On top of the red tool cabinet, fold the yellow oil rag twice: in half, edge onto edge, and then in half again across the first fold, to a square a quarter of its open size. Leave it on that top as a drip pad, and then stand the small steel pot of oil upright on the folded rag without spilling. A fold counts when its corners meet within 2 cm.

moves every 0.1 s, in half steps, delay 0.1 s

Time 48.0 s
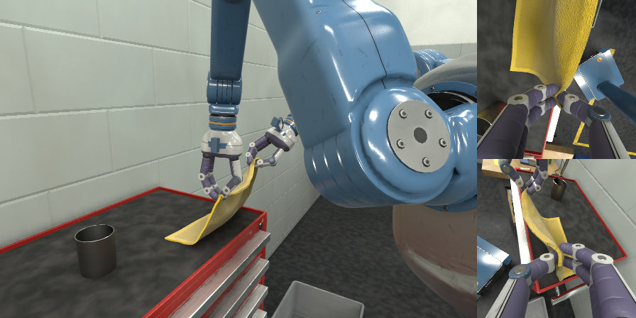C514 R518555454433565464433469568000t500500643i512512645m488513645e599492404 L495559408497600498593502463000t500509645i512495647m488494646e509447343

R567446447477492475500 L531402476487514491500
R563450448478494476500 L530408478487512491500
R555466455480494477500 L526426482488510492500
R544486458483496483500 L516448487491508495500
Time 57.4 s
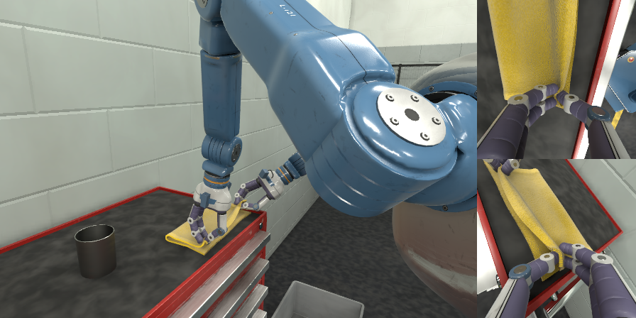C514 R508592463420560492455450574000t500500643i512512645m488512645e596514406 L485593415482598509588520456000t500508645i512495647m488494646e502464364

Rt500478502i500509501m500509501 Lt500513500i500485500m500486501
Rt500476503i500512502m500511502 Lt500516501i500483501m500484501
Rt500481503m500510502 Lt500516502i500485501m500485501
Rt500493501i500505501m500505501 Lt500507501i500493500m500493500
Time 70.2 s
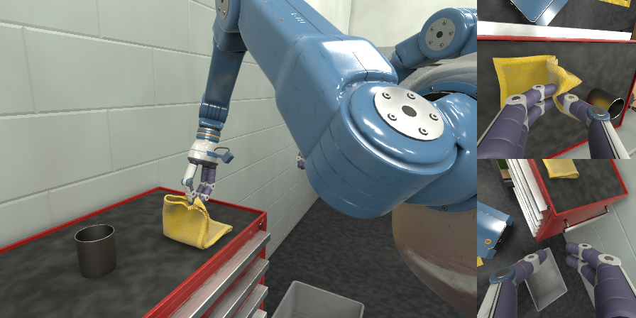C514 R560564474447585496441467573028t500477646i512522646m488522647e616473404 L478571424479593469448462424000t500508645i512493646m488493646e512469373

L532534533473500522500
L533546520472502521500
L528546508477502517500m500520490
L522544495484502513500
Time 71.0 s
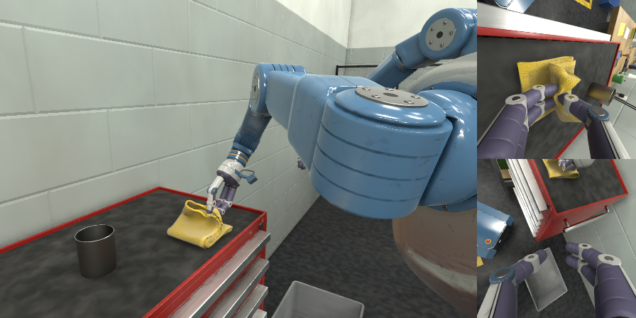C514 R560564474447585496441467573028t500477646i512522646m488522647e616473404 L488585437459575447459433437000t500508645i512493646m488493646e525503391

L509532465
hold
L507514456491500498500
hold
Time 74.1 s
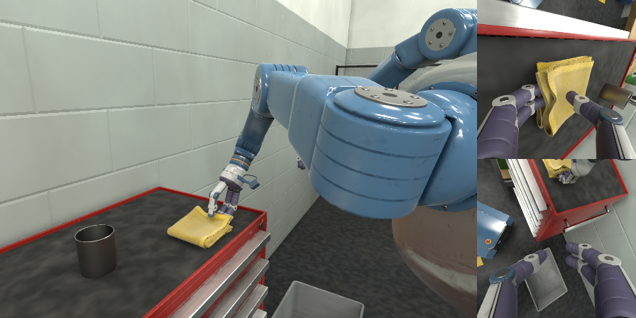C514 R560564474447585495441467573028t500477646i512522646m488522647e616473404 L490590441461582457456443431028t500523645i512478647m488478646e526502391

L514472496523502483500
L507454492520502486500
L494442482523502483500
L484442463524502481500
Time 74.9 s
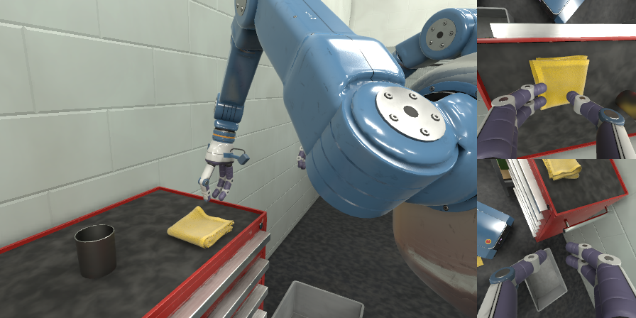C514 R560564474447585495441467573028t500477646i512522646m488522647e616474404 L487573435485599494445486418034t500526645i512475647m488475647e517466373

L490486481508500494500t500530500i500469500m500469500
L498494490t500521500
Li500488499
hold
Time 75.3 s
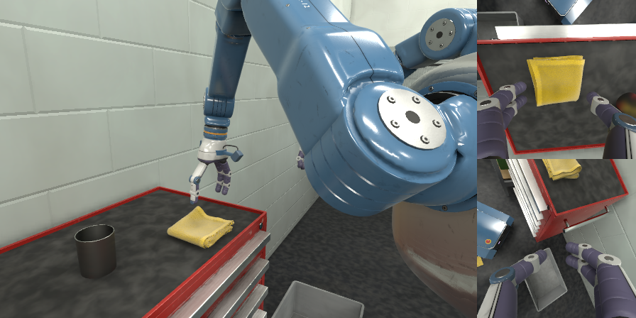C514 R560564474447585495441467573028t500477646i512522646m488522647e616474404 L486571432489599499444493417097t500557646i512444647m488444647e511461365

hold
hold
L498498496
hold
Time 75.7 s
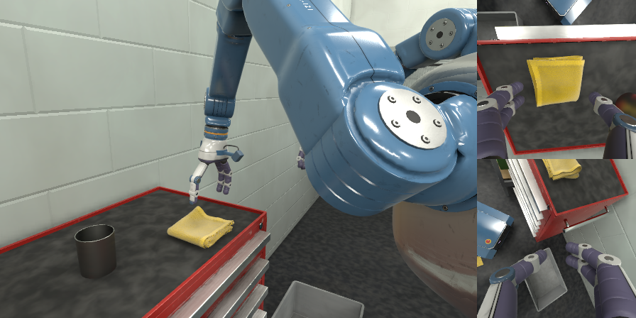C514 R560564474447585495441467573028t500477646i512522646m488522647e616474404 L486571432489599499444493417101t500559646i512441647m488441647e511461366

hold
hold
hold
L507510501489500504500
L515526507478500507500
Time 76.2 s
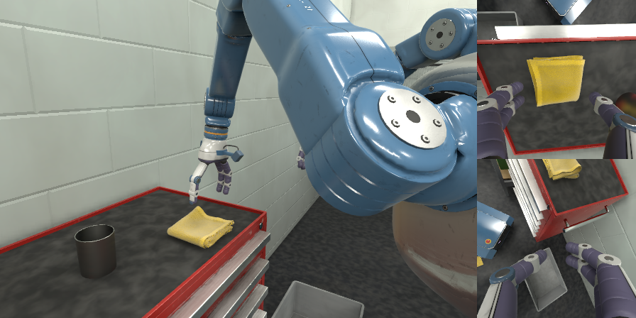C514 R560564474447585495441467573028t500477646i512522646m488522647e616474404 L486571432489599499444493417101t500559646i512441647m488441647e511461366

L524540515471498509500
L527546518470498511500
L523546510474498509500
L517544502481500507500
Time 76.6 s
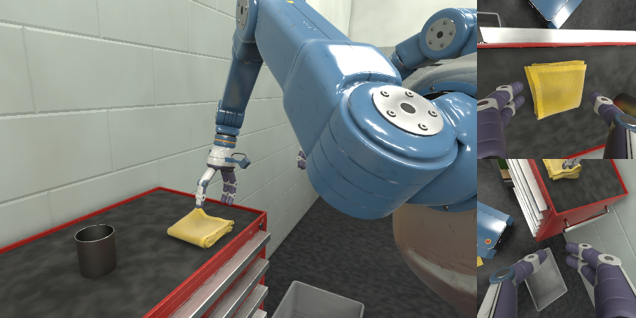C514 R560564474447585496441467573028t500477646i512522646m488522647e616473404 L489578435482596479446473420101t500559646i512441647m488441647e519473378

L510540495489500504500
L505534491495500503500
L500522487
L498510487
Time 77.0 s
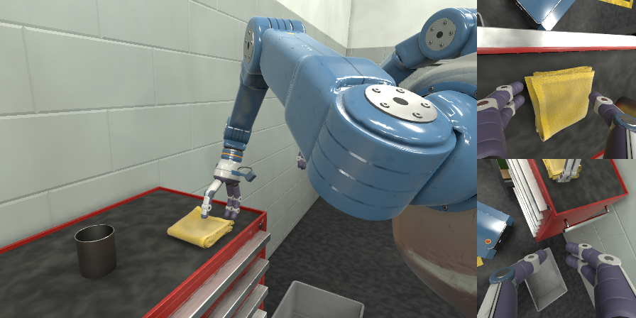C514 R560564474447585496441467573028t500477646i512522646m488522647e616473404 L492587435479593469447462424101t500559646i512441647m488441647e521484385

L495502485
L493498484
L494498482
L496498483
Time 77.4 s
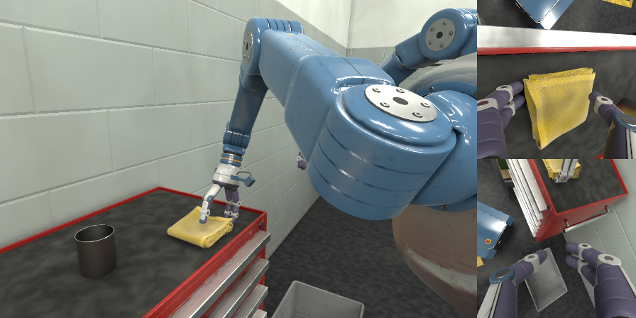C514 R560564474447585495441467573028t500477646i512522646m488522647e616474404 L491589433479593469448462424101t500559646i512441647m488441647e520483384

hold
L500496494
hold
hold
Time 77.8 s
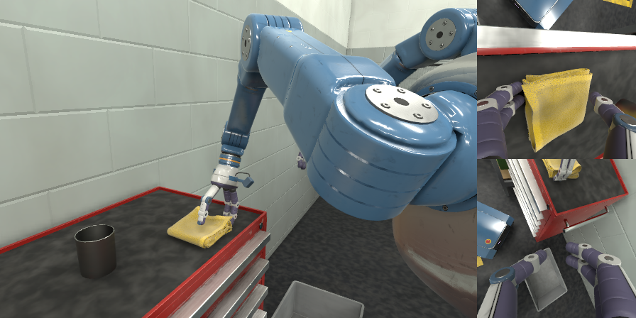C514 R560564474447585495441467573028t500477646i512522646m488522647e616474404 L490589432479593469448462424101t500559646i512441647m488441647e520482384

hold
hold
L503498497
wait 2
L501498496
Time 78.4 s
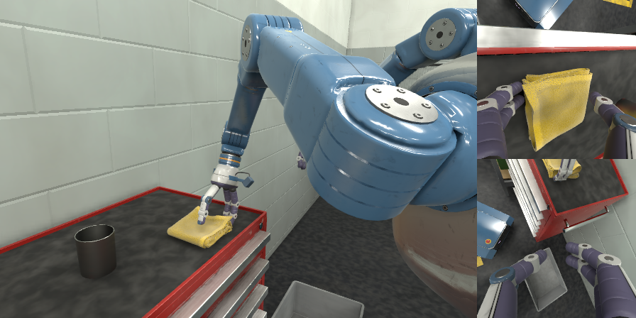C514 R560564474447585495441467573028t500477646i512522646m488522647e616473404 L490589432479593469448462424101t500559646i512441647m488441647e520483384

hold
hold
L507494504492500506500t500497500i500502500m500501500
L512494510482498511500t500492501i500506501m500505501
L520498507475498513500t500496500i500505500m500505500
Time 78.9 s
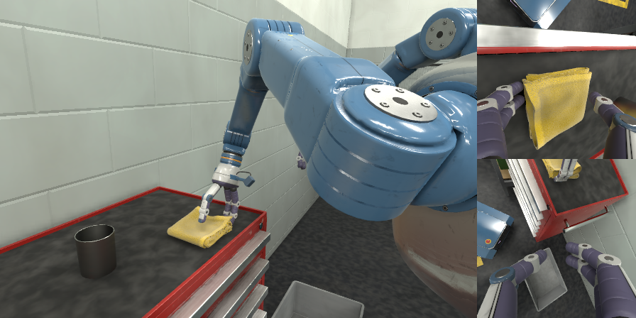C514 R560564474447585496441467573028t500477646i512522646m488522647e616473404 L490589433476591465449458425099t500558646i512442647m488442647e521484385

L523502501469498515500t500497500i500505500
L519508487466498515500t500500499i500504499m500503499
L517508475468498512500i500504500m500504500
L513506466478498507500t500498500i500504500m500505500
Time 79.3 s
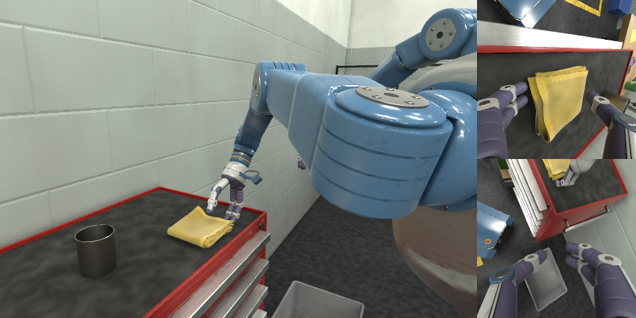C514 R560564474447585496441467573028t500477646i512522646m488522647e616473404 L493588438467580449456440433089t500554646i512448646m488447647e525501391

L512514447482500503500t500497500
Lt500496500
Lt500496500i500504500m500503500
Lt500498500i500501500m500501500
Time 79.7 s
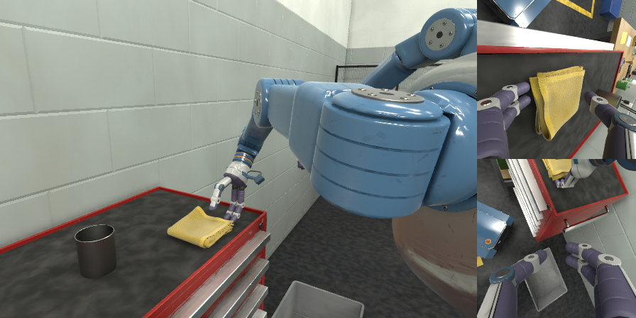C514 R560564474447585495441467573028t500477646i512522646m488522647e616473404 L494587439465577446458436436083t500551646i512451647m488451647e526509392

Lt500497500i500504500m500504500
Lt500500499i500499500m500499500
Lt500501500
L505508451490500499500t500512500i500487500m500487500
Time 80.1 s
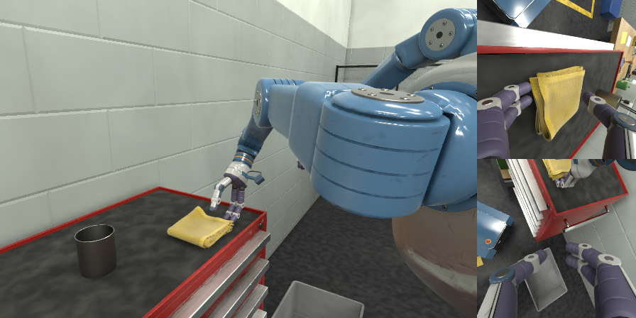C514 R560564474447585495441467573028t500477646i512522646m488522647e616473404 L494587439465576446458436436078t500549645i512453647m488453647e526508392

L506502444493500499500i500488500
L505486454502500501500
L502474464509500505500t500503500
L489458464518496507500
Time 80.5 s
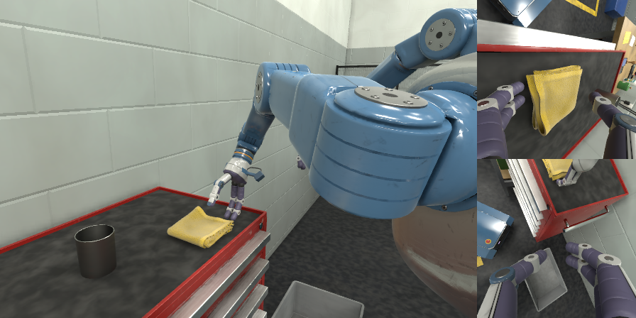C514 R560564474447585495441467573028t500477646i512522646m488522647e616474404 L494583438464579450460439432101t500560646i512442647m488441647e527501391

L473448458526490509500
L452450446529486509500
L438464434526482509500
L427466432526480512500
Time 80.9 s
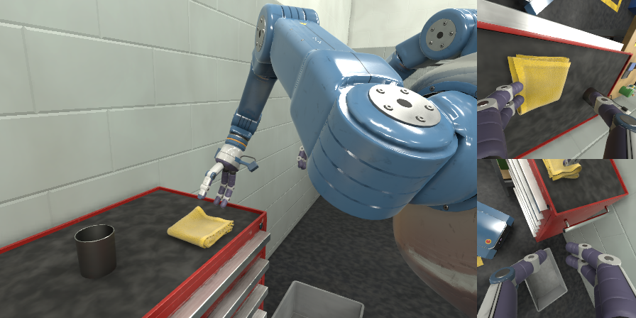C514 R561564474447584495441467573028t500477646i512522646m488522647e616474404 L486574431462585463469451418102t500560646i512441647m488441647e526479383

L423468434526478512500
L424474435526478509500
L425478433525480508500
L422484431523482510500
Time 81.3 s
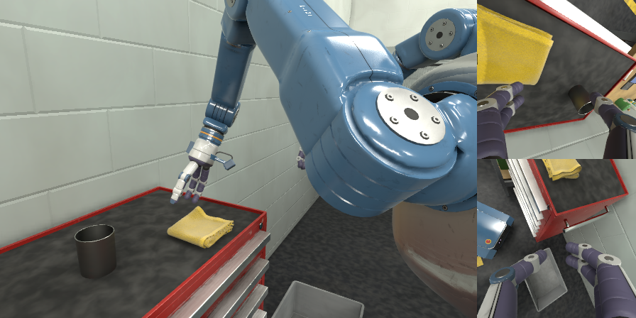C514 R560564474447585495441467573028t500477646i512522646m488522647e616474404 L470568418461589475486468406102t500560646i512441647m488441647e513464369

L418490430523482510500
L415496427523484507500
L414498426522484505500
L415500424522482505500
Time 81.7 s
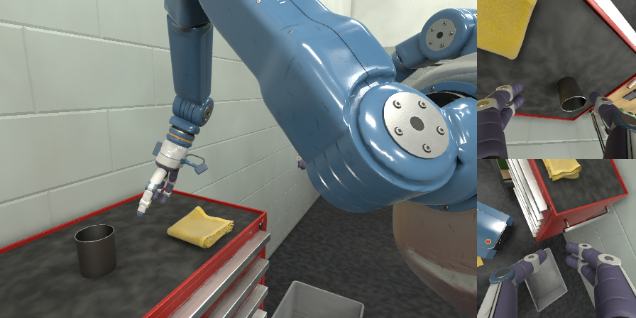C514 R560564474447584495441467573028t500477646i512522646m488522647e616474404 L454567405460591488498486401102t500560646i512441647m488441647e493459350

L422498425519484506500
L435498434515486505500
L452498448507490504500
L473498467502494504500
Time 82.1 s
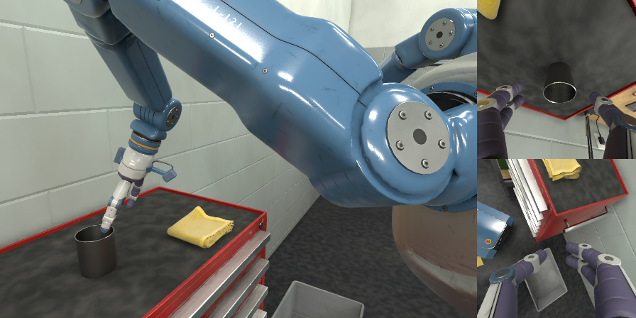C514 R560564474447585495441467573028t500477646i512522646m488522647e616474405 L440568394460591497507500400102t500560646i512441647m488441647e471470323

hold
hold
hold
L497498482
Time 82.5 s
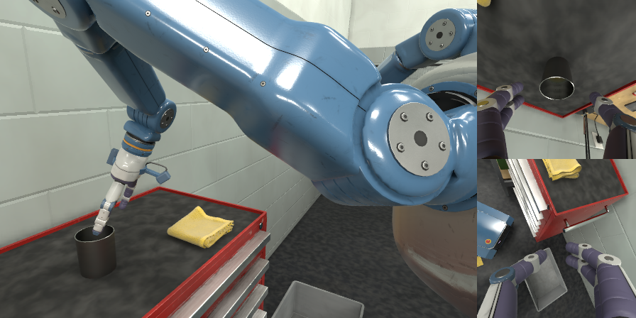C514 R560564474447585495441467573028t500477646i512522646m488522647e616474404 L438568393458591497509501400102t500560646i512441647m488441647e468474318

hold
L493506484
L487520484
L482536484
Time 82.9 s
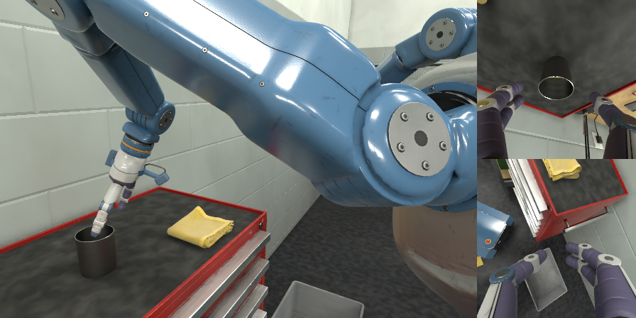C514 R560564474447585496441467573028t500477646i512522646m488522647e616474404 L437569392458591497509501400102t500560646i512441647m488441647e468474319

L476544485
L472548484
L475546483
L480540483
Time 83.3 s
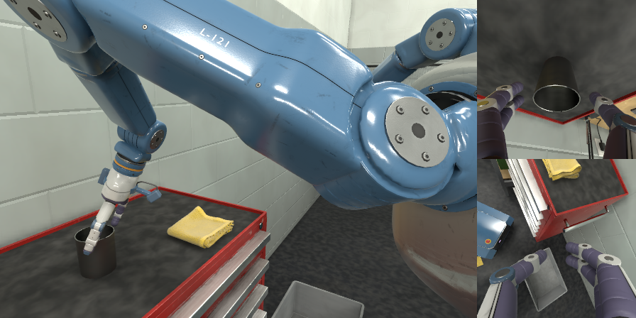C514 R560564474447585495441467573028t500477646i512522646m488522647e616474404 L432579392458591497509500400102t500560646i512441647m488441647e465478322

L485532484
L490520484
L495504485
hold
